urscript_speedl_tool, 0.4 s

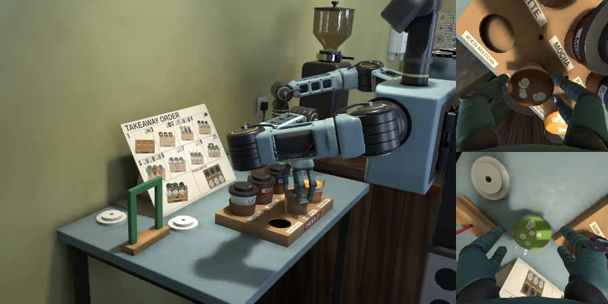R 195 497 1597, 0 100 0, 26 0 -97, 87, tips 19 -52 131, 19 51 131, -19 51 131, -19 -52 131. L 223 518 1290, 0 100 0, -32 0 95, 67, tips 19 40 131, 19 -43 131, -19 -42 131, -19 40 131. Base. Camera 612, 1 30 95, 100 -4 0

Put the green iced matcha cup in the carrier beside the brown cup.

speedl(in_tool([0.002, 0.000, 0.031, 0.00, 0.00, 0.00]), a=5) # right
rq_move(55) # right
set_thumb([0.000, 0.000, 0.000]) # right
set_index([0.000, 0.000, 0.000]) # right
set_middle([0.000, 0.000, 0.000]) # right
set_ring([0.000, 0.000, 0.000]) # right
speedl(in_tool([0.045, 0.007, -0.107, 0.00, 0.00, -0.15]), a=5) # left
rq_move(61) # left
set_thumb([0.000, 0.022, 0.000]) # left
set_index([0.000, -0.012, 0.000]) # left
set_middle([0.000, -0.015, 0.000]) # left
set_ring([0.000, 0.021, 0.001]) # left
set_base([0.000, 0.000, 0.000])
